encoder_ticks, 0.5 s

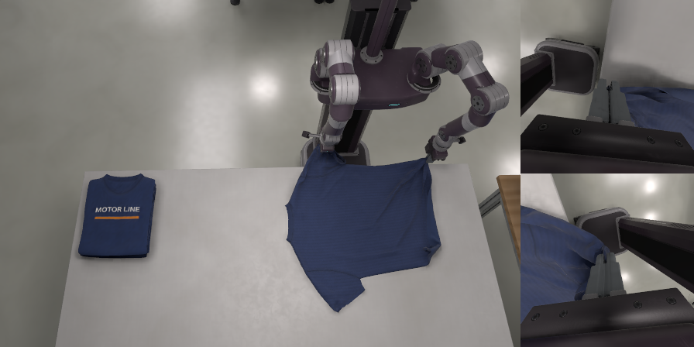R joints 0 30 38 120 1 11 -91, 222 -186 146, -34 0 -94, -94 0 34, 3. L joints 23 38 48 110 0 -16 -113, 264 274 73, 0 0 -100, 100 0 0, 6. Torso joints 842. Base. Camera 1109 -450 1732, -43 0 -90, 1 100 -1
2044,2392,2481,3414,2063,2176,1015,3,2305,2484,2590,3299,2050,1865,763,6,842,0,0,2048

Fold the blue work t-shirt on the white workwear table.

2044,2391,2482,3416,2064,2174,1015,0,2292,2489,2575,3284,2050,1890,777,5,842,-11,0,2048
